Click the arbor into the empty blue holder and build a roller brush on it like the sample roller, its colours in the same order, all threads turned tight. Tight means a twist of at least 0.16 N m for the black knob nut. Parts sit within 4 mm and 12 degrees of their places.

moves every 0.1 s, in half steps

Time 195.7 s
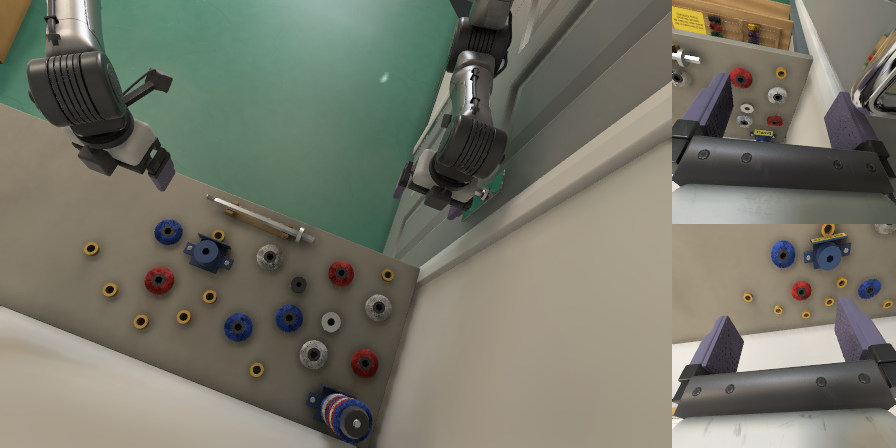C568 R442646323500600500595500468094e421606402 L562660325501600500595499467094e586641399

hold
hold
L493502501499502504500
L482506501497504508500
L469510506496506513500e501504513
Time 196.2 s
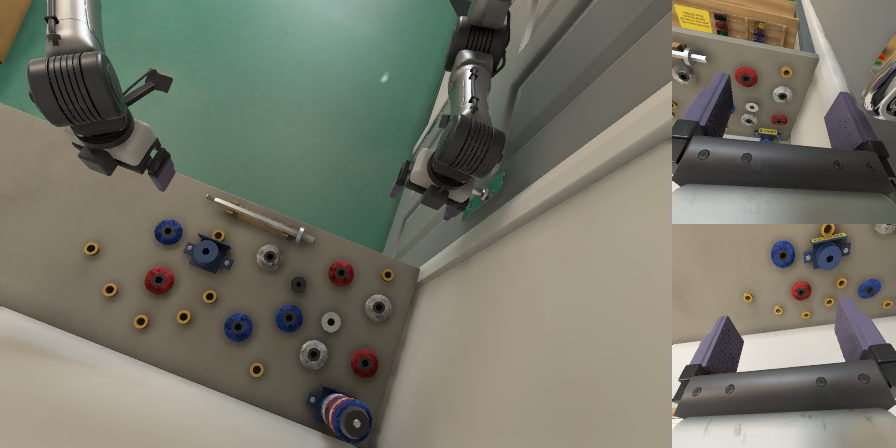C568 R442646323500600500595500468094e421606402 L561660325498600499594502466094e585641399

L456512507493510518500e506504517
L445512510490512524500e503506523
L429512514489512531500e500508528
L417508521487512538500e500508534
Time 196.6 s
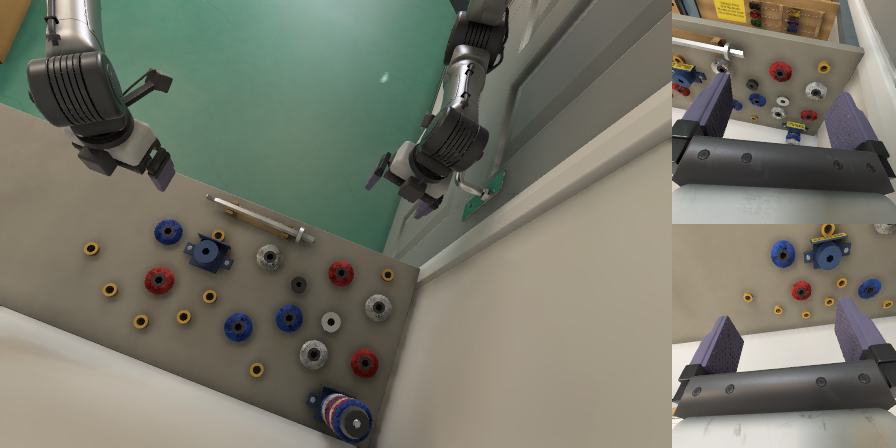C568 R442646323500600500595500468094e421606402 L549663328481598494590515458094e586642404

L407502528487512544500e500508540
L398494537489512551500e500508542
L391484544490510558500e501508547
L388470552493504564500e500506551
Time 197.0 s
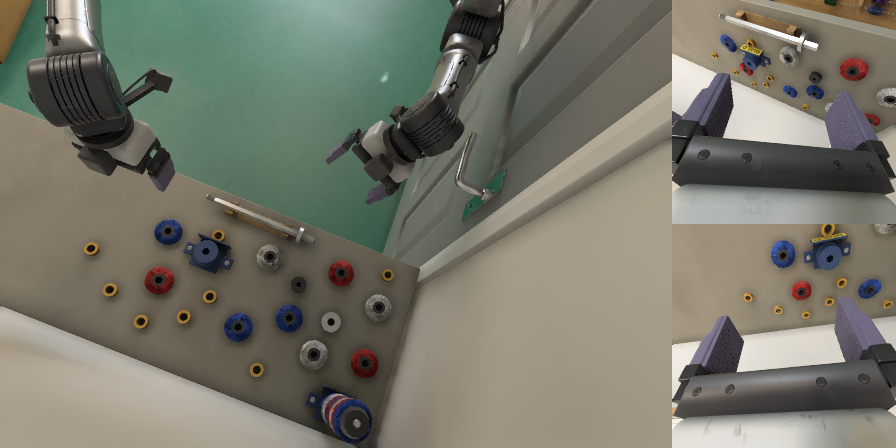C568 R442646323500600500595500468094e421606402 L528662335447584489575541449094e586644412

L390458559497500568500e500506557
L394442564500496574500e501504558
L402428564506490576500e501502561
L418418562514484579500e500500562
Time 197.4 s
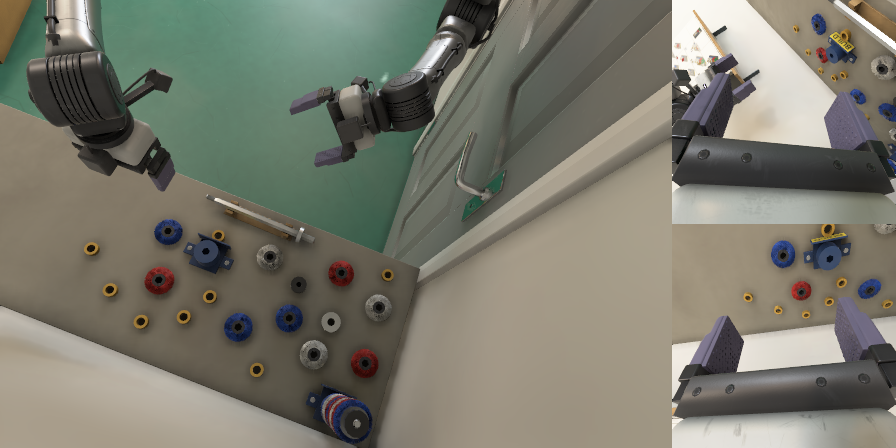C568 R442646323500600500595500468094e421606402 L506651348413547487547574451094e586645424

L435410557521480581500e500498565
L455408548528474579500e501496566
L476412538535470575500e501494566
L493422527544466572500e500492568
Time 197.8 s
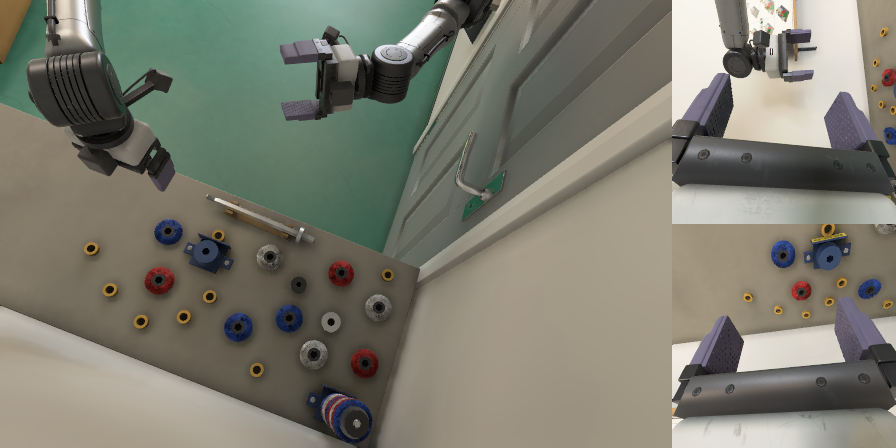C568 R442646323500600500595500468094e421606402 L495630359405493471499597478094e586644437

L508438517551464568500e500488568
L520458511559462562500e500486565
L527480507565464557500e500484565
L533502507566466549500e497482562
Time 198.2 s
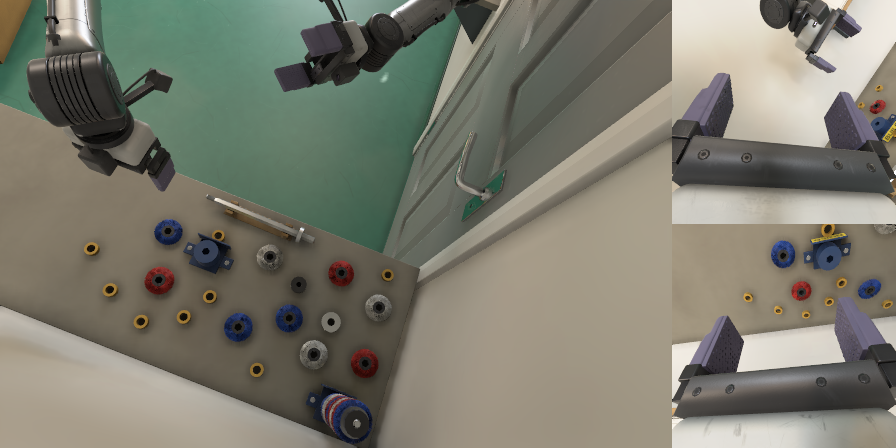C568 R442646323500600500595500468094e421606402 L499623361422475443463592510094e586641451

L531522511571468542500
L527538518574470537500e494478559
L520548525574474531500e494478554
L514556534572480524500e496478549
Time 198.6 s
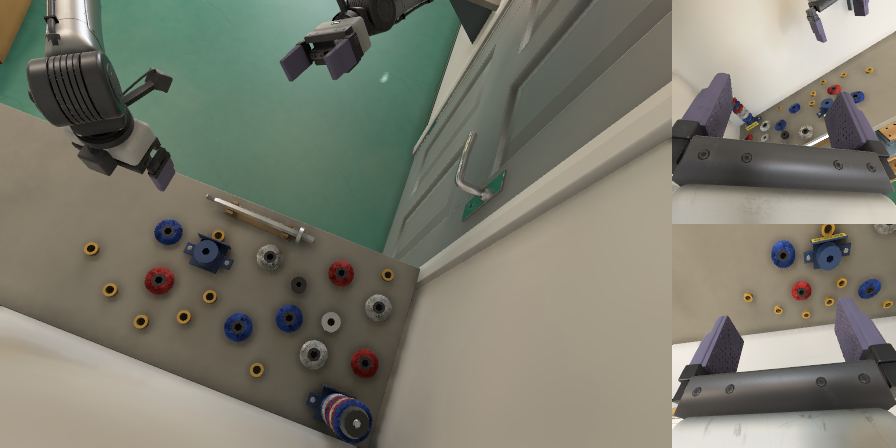C568 R442646323500600500595500468094e421606402 L505631366444498417433559545094e586637463

L507560544568484520500e497478545
L501558552565488517500e499480541
L497554557561492513500e497480537
L494548559555494510500e499482533
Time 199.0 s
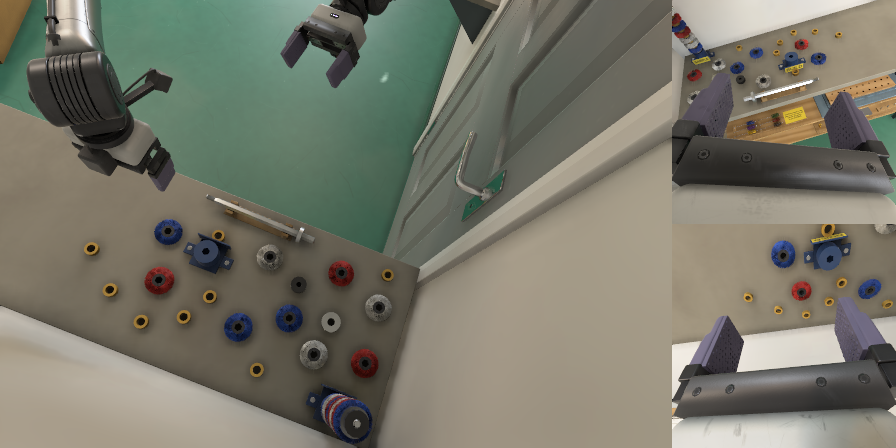C568 R442646323500600500595500468094e421606402 L505642375449528419424530558094e585633472

L493538558548496508500e500484528
L492532554541498507500e500486523
L492524545534500506500e500488517
L493518535525502506500e499492513
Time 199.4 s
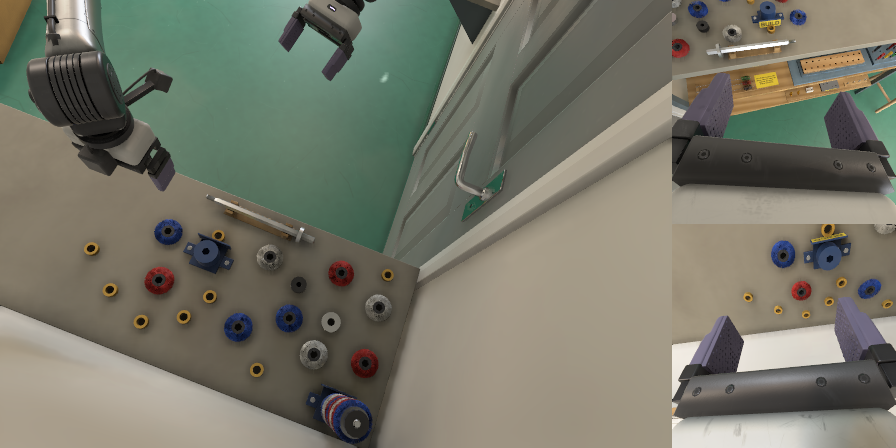C568 R442646323500600500595500468094e421606402 L503649388448550431422505563094e585629477

L494510525517502503500e500494508
L497506514510500501500
L499502504
hold
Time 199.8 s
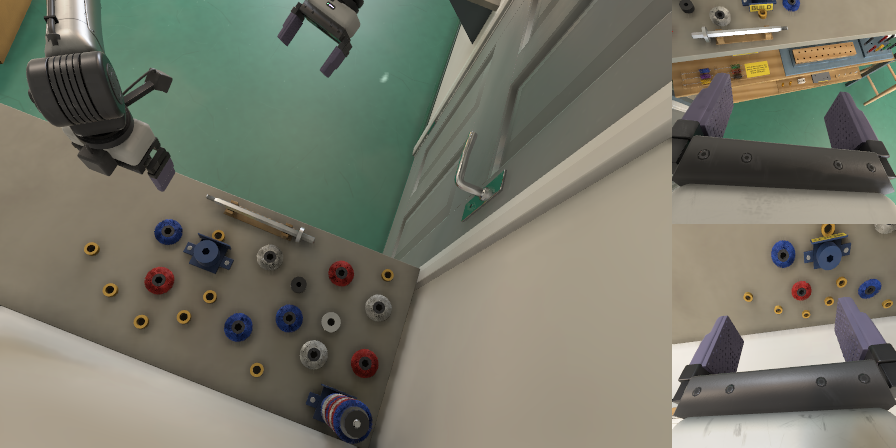C568 R442646323500600500595500468094e421606402 L503651390447554434422500563094e585628479

L500500500
hold
R501500501 L503498500
R507504513499496501500 L511494500500496500500
R517510528496490501500 L525488503501492499500
R533520552494484500500 L548484506501484499500e510474535
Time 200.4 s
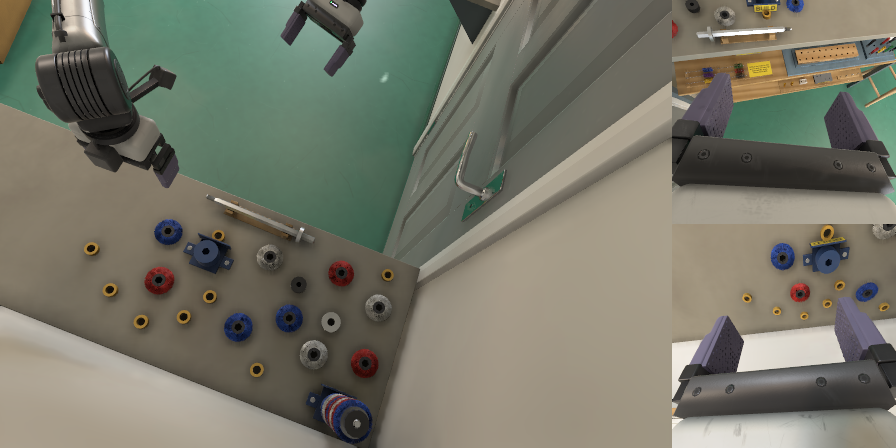C568 R443647326499600498596500471094e420608405 L505649390449554433421500561094e585627481

R545526571493478501500 L569484507500476500500e524466541
R555530581492474503500 L582488508500472500500e525456548
R557530582490472501500 L581492507500474500500e524456544
R555530583490472501500 L559496506500480500500e521470530
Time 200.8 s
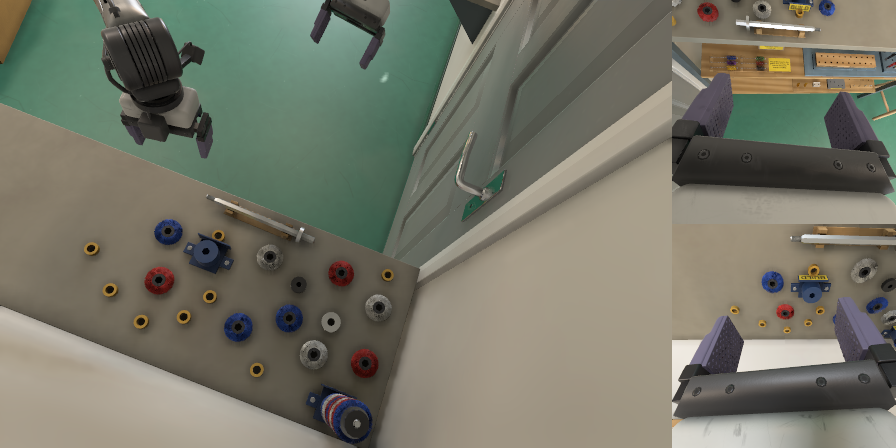C568 R454653342499600492599500489094e416615417 L521647392461554425411500546094e590619490

R554530585490474499500 L537500503500488500500e517484514
R555530583490472499500 L517500500e508492506
R555530583490472499500 Le501496501
R554530582490472499500
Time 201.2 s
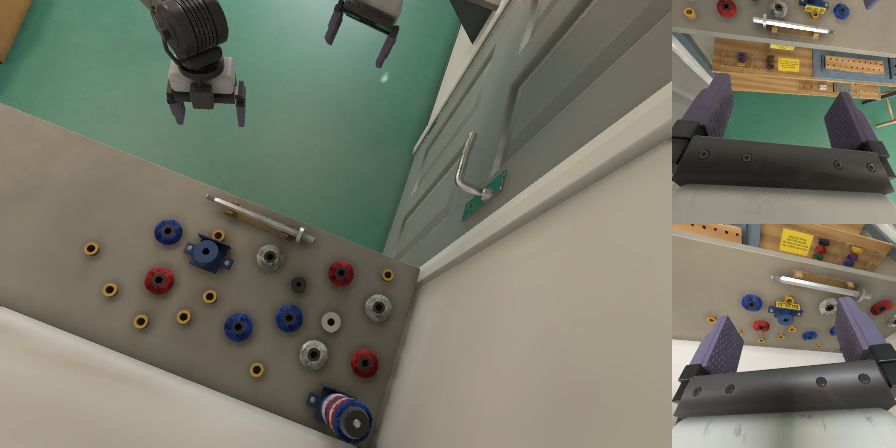C568 R466659360501599484600500509094e414621430 L526646392465554424409500541094e593617491

R555530583490474499500
R555532583490474499500
R557530582492472497500
R555530581490472496500
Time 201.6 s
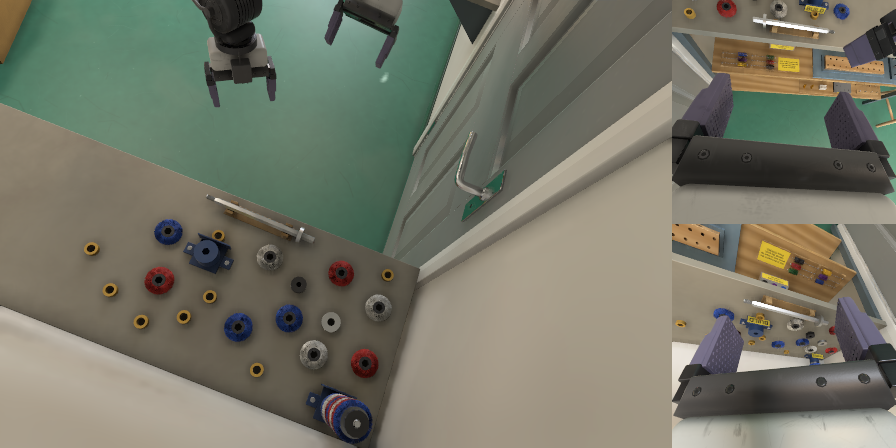C568 R476665375505597478597500526094e413625442 L526646392465554424409500541094e593617491

R555530581490472496500
R557530582490472496500
R557530582492474494500e504512541
R554528579492474494500
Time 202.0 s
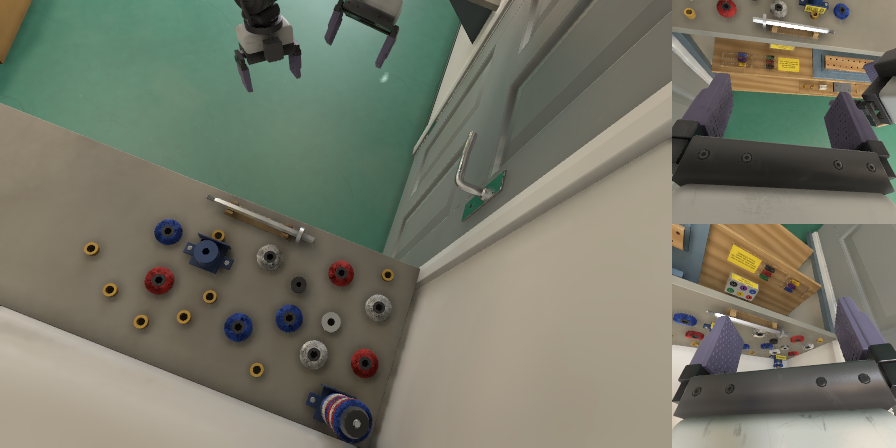C568 R490672394515595472588500547094e414628452 L526646392465554424409500541094e593617491

R548526571493476496500
R537520554496482496500
R524512533497490497500
R510504513499494499500
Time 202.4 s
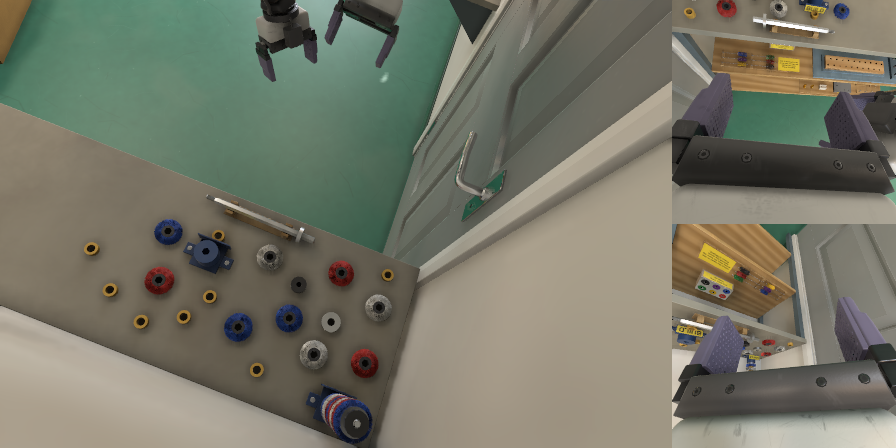C568 R498676406521593471581500558094e416630458 L526646392465554424409500541094e593617491

L500500500
hold
hold
B501500500
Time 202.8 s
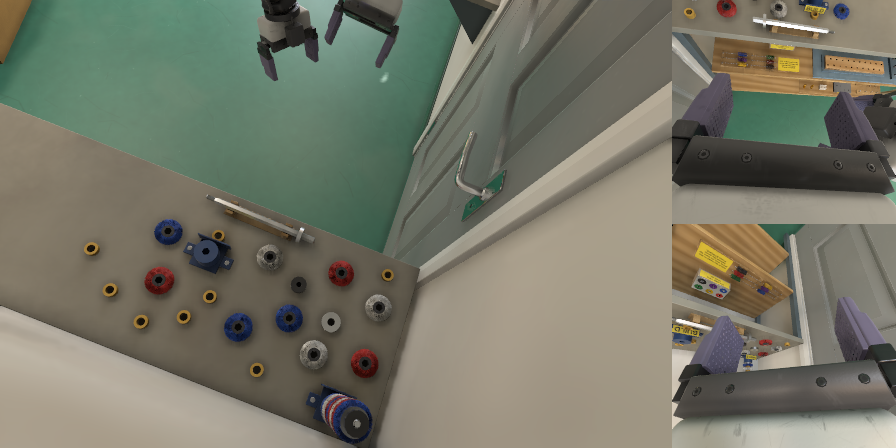C568 R498676407521593471580500560094e416630458 L526646392465554424409500541094e593617491

B506500502
B515500506
B526500511
R497500494 B537499515
